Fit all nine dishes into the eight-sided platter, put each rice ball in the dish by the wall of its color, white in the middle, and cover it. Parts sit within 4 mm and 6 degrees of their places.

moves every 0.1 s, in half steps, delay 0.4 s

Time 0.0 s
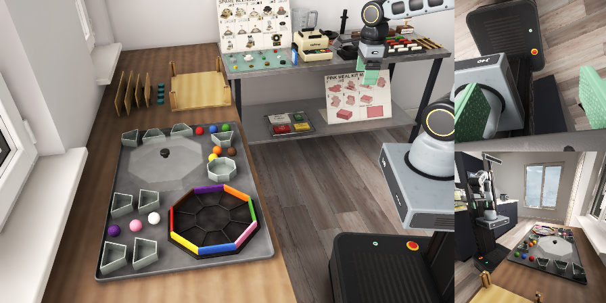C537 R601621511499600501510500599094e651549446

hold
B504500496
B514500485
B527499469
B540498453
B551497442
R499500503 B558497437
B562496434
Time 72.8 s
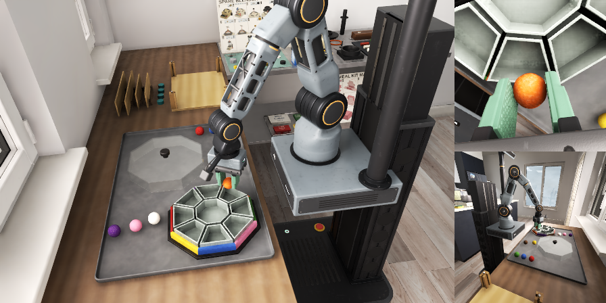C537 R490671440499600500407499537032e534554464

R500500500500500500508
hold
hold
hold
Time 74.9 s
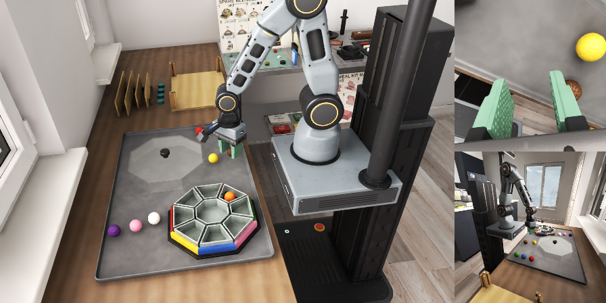C537 R491668486499600499429500570040e542550480

R500524513
hold
R500500500501502502500
hold
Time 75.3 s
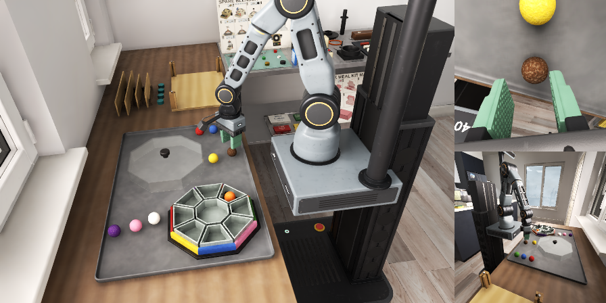C537 R492674499499600499437500578040e536552485

hold
R500516500
R500530500
R498536501
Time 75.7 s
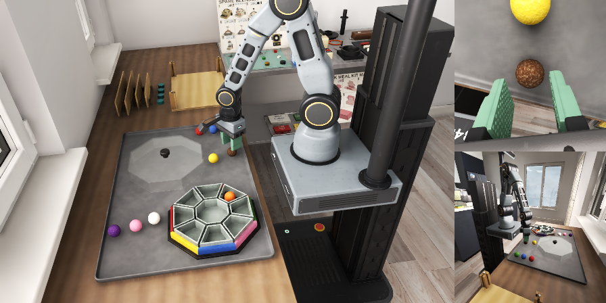C537 R492675500499600500438499578040e535553486

R500530500500500500497
R500518500500500500496
hold
hold
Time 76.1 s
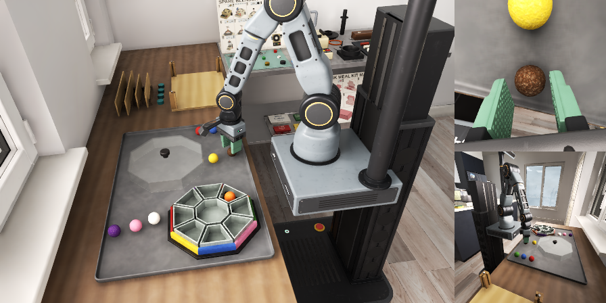C537 R492680500499600500438499578040e530555487

R500500500500500500497
hold
R500500500500500500497
hold
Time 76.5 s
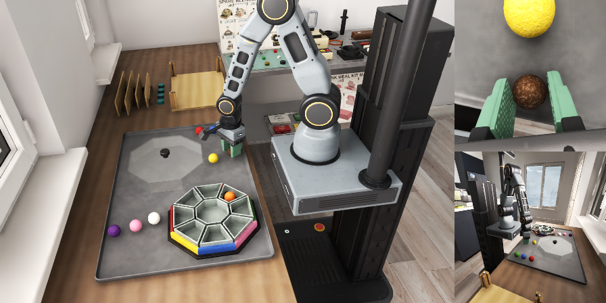C537 R492682500499600500438499578036e527556488

R500496500
R500474500
R500448500
R499432494
R492434481
R476450452
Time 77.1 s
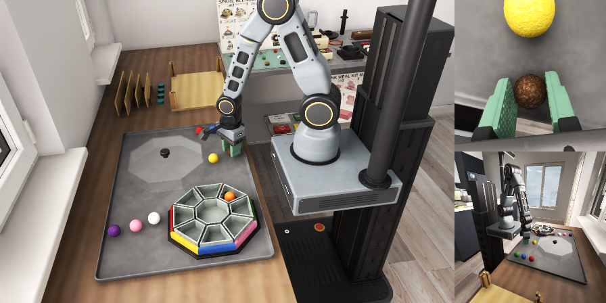C537 R492681500499600500438499578032e529555488

R460472422
R451490401
R448498392
R447500390
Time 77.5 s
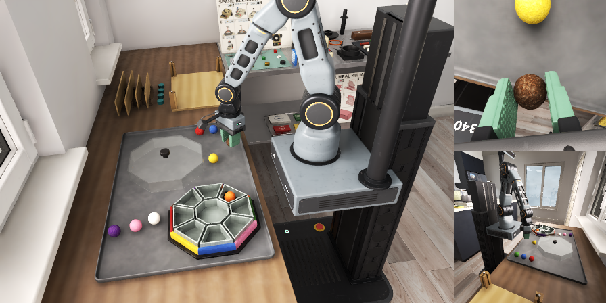C537 R490668497499600500438499578032e541550482

R447502390
R446502388
R447502390
R447504390
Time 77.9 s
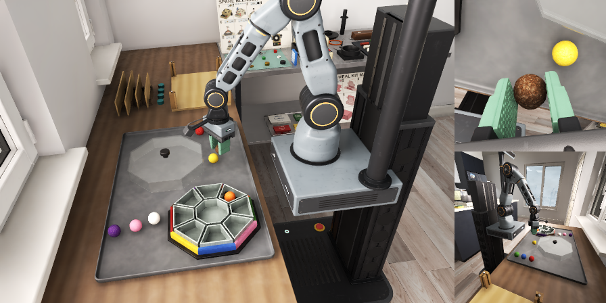C537 R480665475499600500438499578032e535552476

R449510398
R461524419
R471538443
R485546472
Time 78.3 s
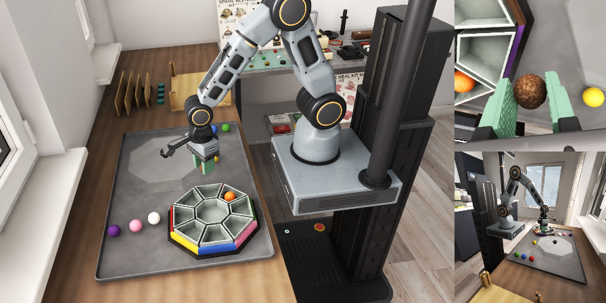C537 R468665452499600500438499578032e526557467

R495544491
R500526500
R500510500
hold
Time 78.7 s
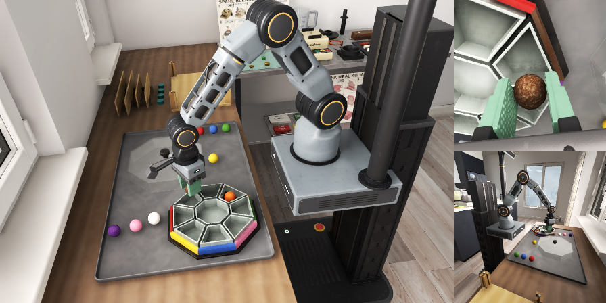C537 R461671436499600500438500578032e517563460

hold
R498500501500500500508
hold
hold
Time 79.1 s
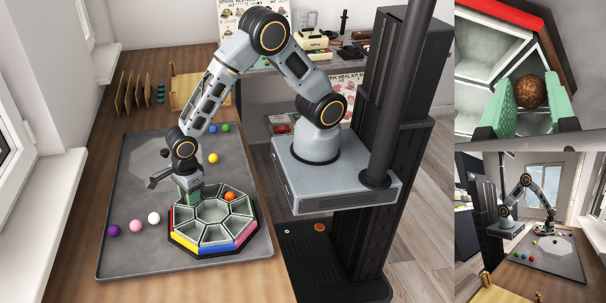C537 R461676436499600500438500578032e516565459

hold
R501496502
R501474506
R500454516
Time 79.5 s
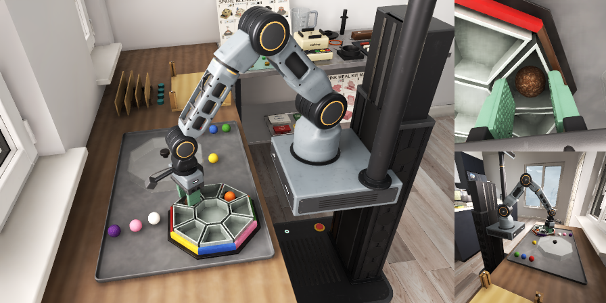C537 R460676436499600500438500578040e515565459

R499456548
R500472584
R501486606
R500494618
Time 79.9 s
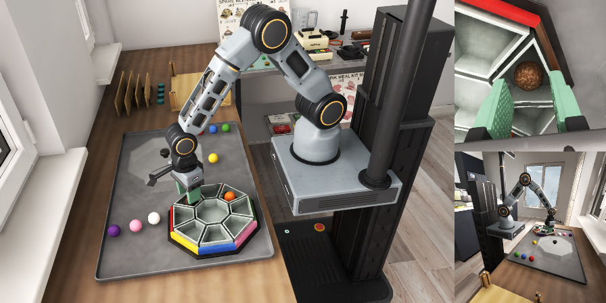C537 R460671438499600500438500578040e518562461

R501500620
R500502618
R500500618
R498500619
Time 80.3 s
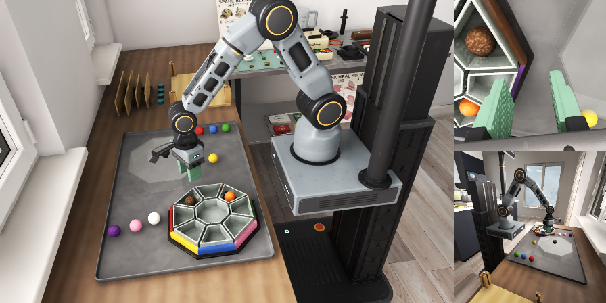C537 R461667459499600499438500578040e522558471

R499500621
R499502621
R498500622
R498500622
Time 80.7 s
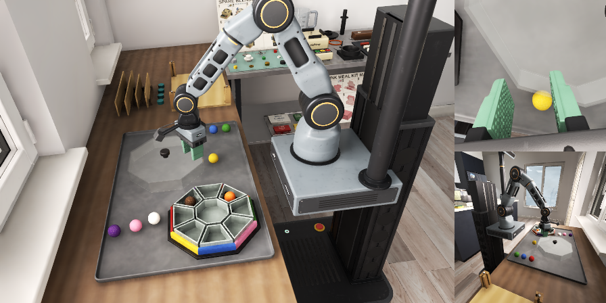C537 R461667484499600499438500578040e522558480

R499502621
R499504616
R498512606
R497524588
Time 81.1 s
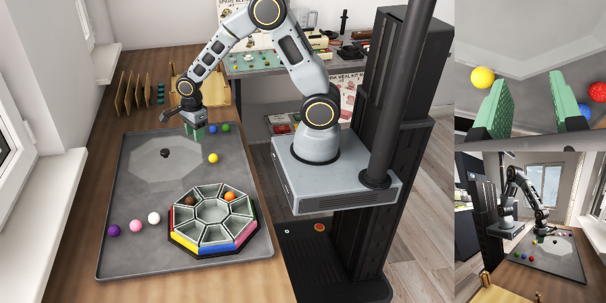C537 R461666510499600499438500578040e521559491

R497536554
R499540523
R498526505
R499510503
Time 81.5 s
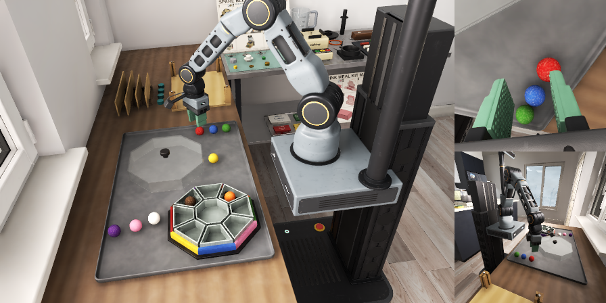C537 R461669532499600500438500578040e518564501

hold
hold
R499514498
R499530498
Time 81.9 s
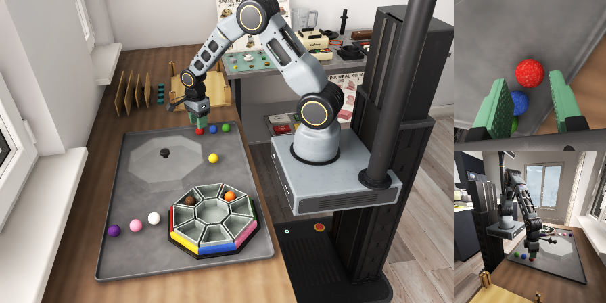C537 R461675536499600500438499578040e515567504

R500536500
R500530500500500500497
R500518500500500500496
hold
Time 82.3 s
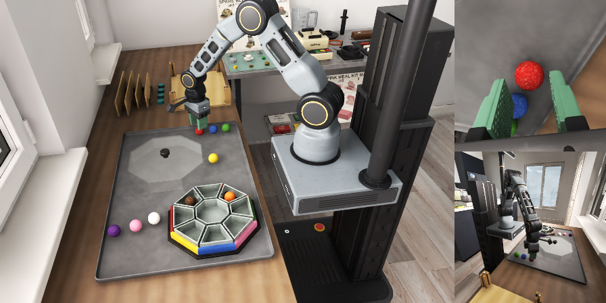C537 R461678536499600500438499578040e514568504

hold
hold
R500500500500500500497
hold
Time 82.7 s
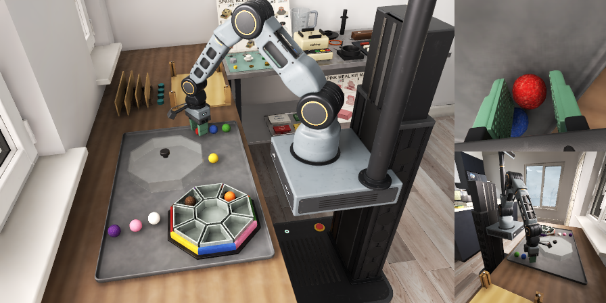C537 R461682536499600500438499578040e512571506

R500500500500500500497
hold
hold
R500496500
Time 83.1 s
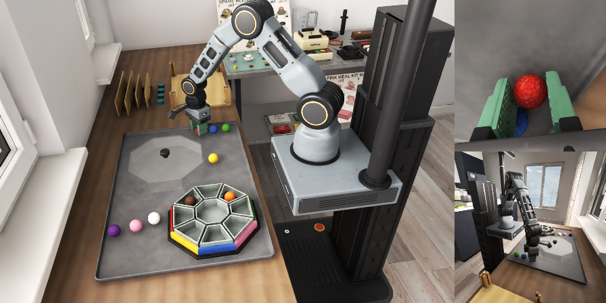C537 R461682536499600500438499578032e512571506

R500474500
R500448500
R502432499
R501430493
R500442462
R499460426
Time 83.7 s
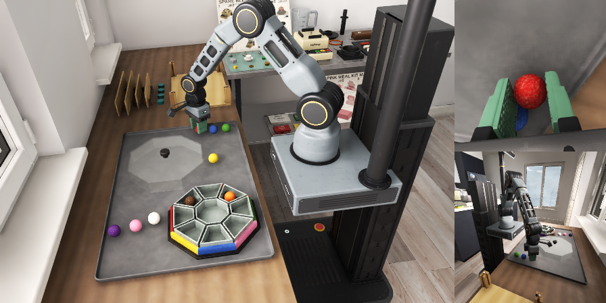C537 R461677536499600500438499578032e514568504

R497478397
R496492384
R496500379
R496502379
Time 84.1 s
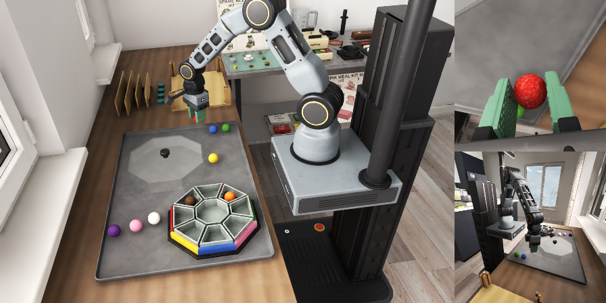C537 R461664527499600500438499578032e521561497

R496500379
R496500379
R497500377
R497502377
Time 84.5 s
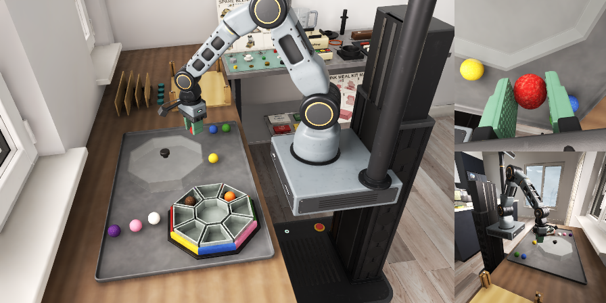C537 R460663502499600500438499578032e523558487

R495502378
R495502378
R495500378
R495500378
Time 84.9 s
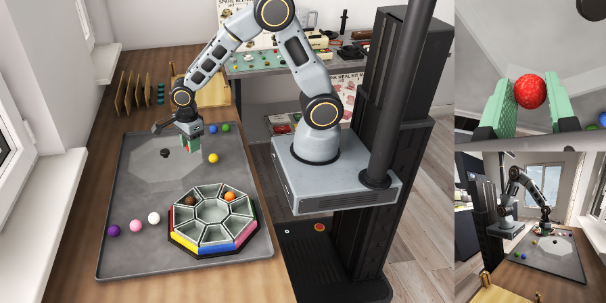C537 R459663476499600500438499578032e523557477

R495500378
R493502379
R496510386
R495518398
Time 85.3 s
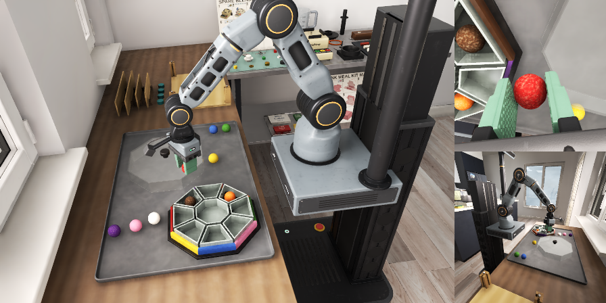C537 R458663449499600500438499578032e521559467

R497534431
R498546467
R498550488
R498544496
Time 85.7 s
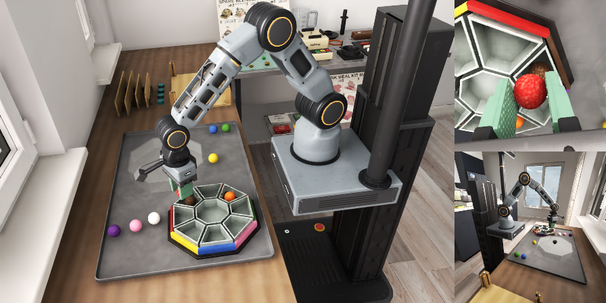C537 R457665425499600500438500578032e518564456

R500526500
hold
hold
hold
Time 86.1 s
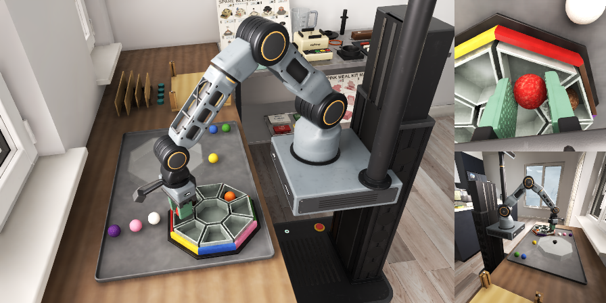C537 R457674420499600500438500578032e514568452

R500500500500500500508
hold
hold
hold
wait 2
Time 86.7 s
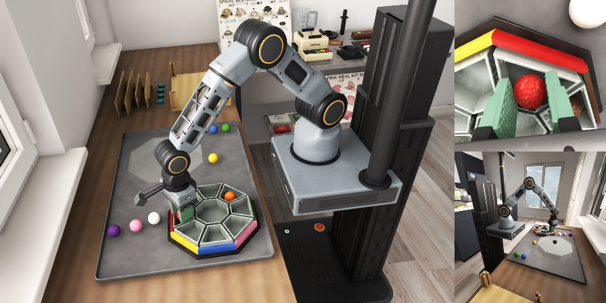C537 R457676420499600499438500578032e513570452

R496496502
R481478503500506500500
R460462506500514500500
R426472510500526500500
R402494512500534500500
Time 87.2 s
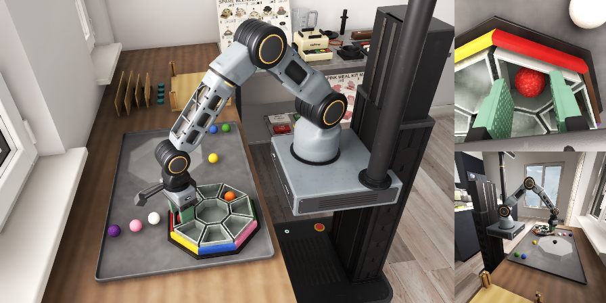C537 R457676420499600499438500578040e513570452

R417518511500530500500
R449530507500518500500
R477522503500508500500
hold
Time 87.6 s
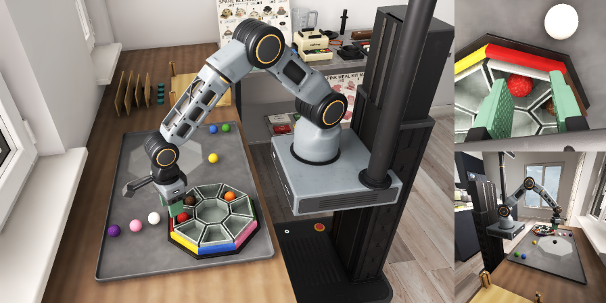C537 R445670422499600500449500586040e507574453

hold
hold
R500516500
R500530500
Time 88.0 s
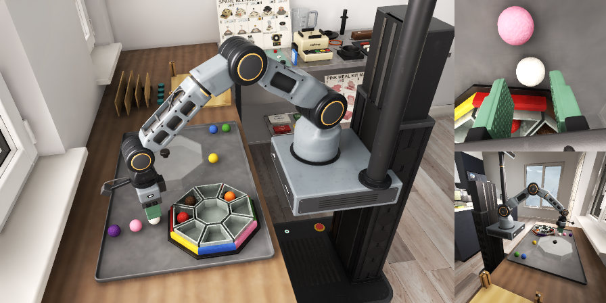C537 R435675424500600500460500592040e502580453

R500536500
R500532500498500501497
R500518500498500501496
hold
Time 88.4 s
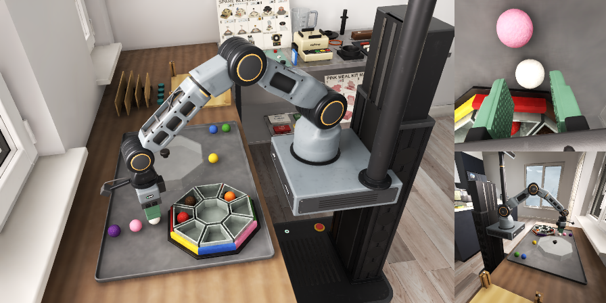C537 R435677424500600500460500592040e501581452

R500500500500500500497
hold
R500500500500500500497
hold
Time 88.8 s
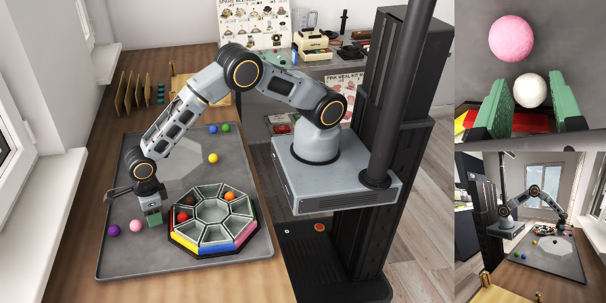C537 R435682424499600499460501592036e500583452

hold
R500496500
R500476500
R502452499
R504434500
R512432501
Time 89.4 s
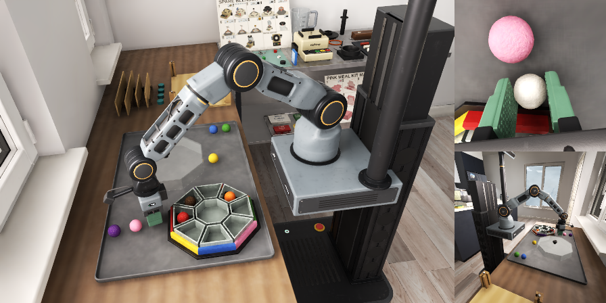C537 R435682424499600499460501592032e500583452

R541446500
R577466499
R602482499
R612494501
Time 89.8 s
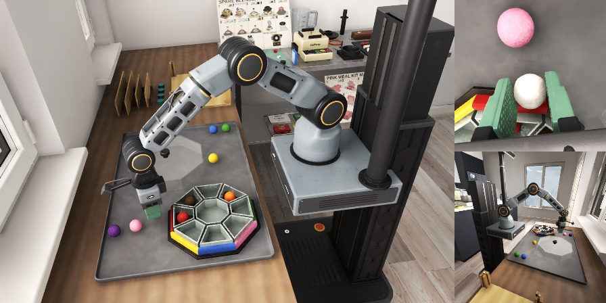C537 R436671424499600499460501592032e504577453

R616502501
R609506500
R589520500
R566534501
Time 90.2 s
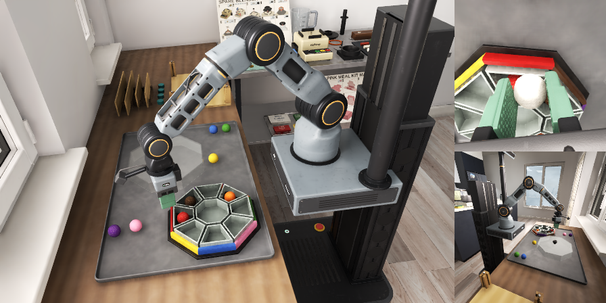C537 R453665423499600499460501592032e517564456

R536544499
R512548501
R502548499
R500540500
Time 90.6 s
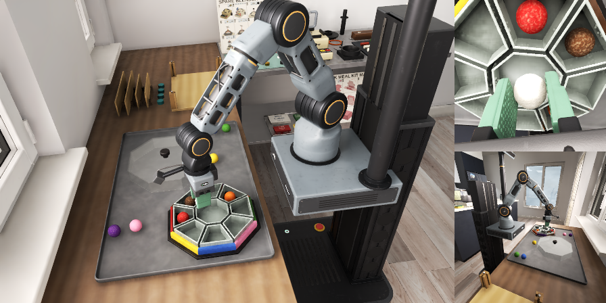C537 R474668423499600499460501592032e527559456

R500524500
hold
hold
R498500501500500500508
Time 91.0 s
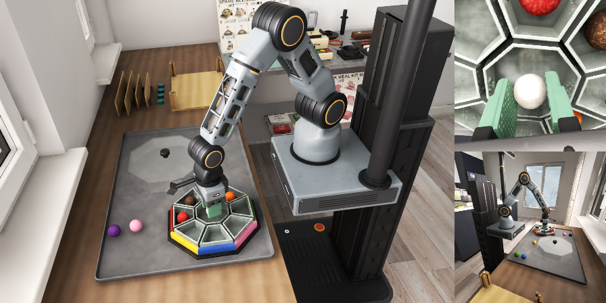C537 R477678423499600499460501592032e522563453

hold
R500500500
hold
R500496500
R500474500
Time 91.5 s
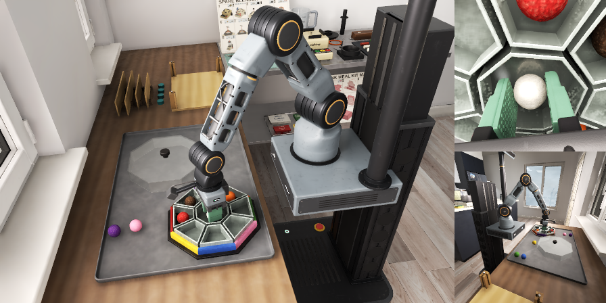C537 R477680423499600499460501592032e522563453

R499452503
R500444521
R499448544
R498466576
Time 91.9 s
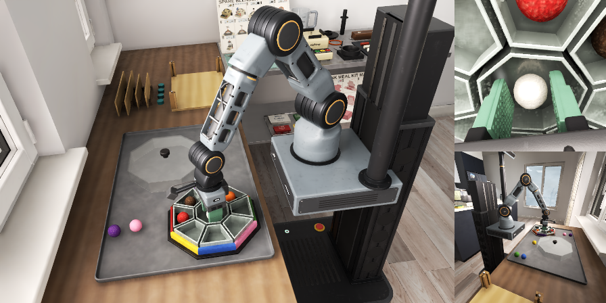C537 R477679423499600499460501592040e523562453

R498486597
R497496608
R497500616
R497500616
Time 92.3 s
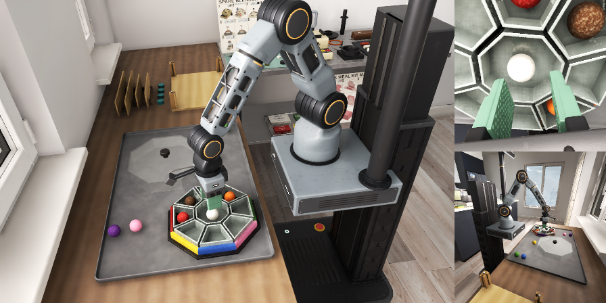C537 R477667430499600498460501592040e529556461

R497500616
R496500614
R495502612
R495506609
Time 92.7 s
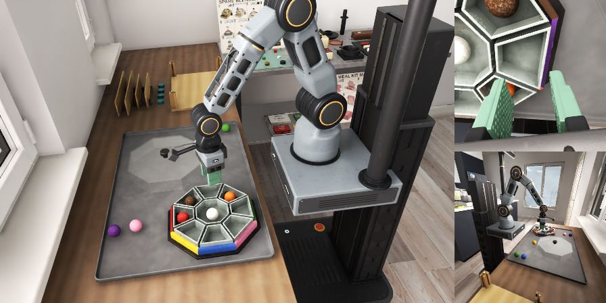C537 R476667453499600498460501592040e532554471

R497512599
R498522572
R498530542503500501500
R499522519
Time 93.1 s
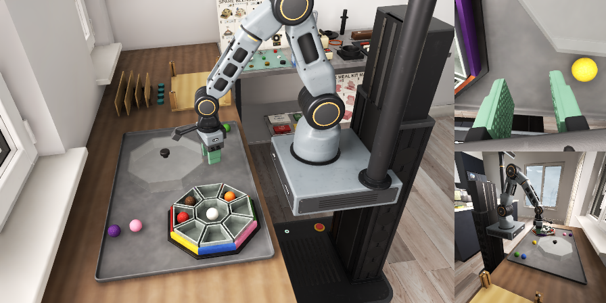C537 R476667477499600498460501592040e532553479

hold
hold
hold
R498514501
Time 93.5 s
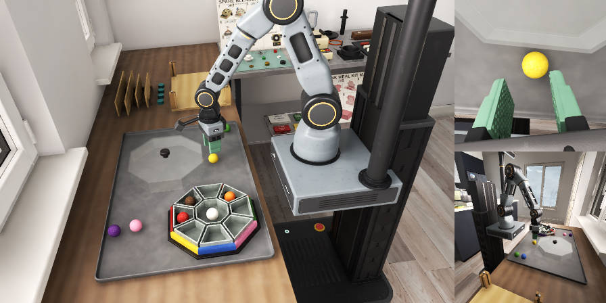C537 R476671491499600499460500592040e528555483

R500528500
R500534500
R500534500
R500532500
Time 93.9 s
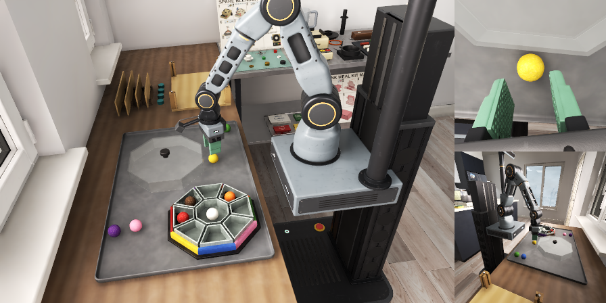C537 R476672491499600500460500592040e527555483

R500526500500500500497
R500516500
hold
hold
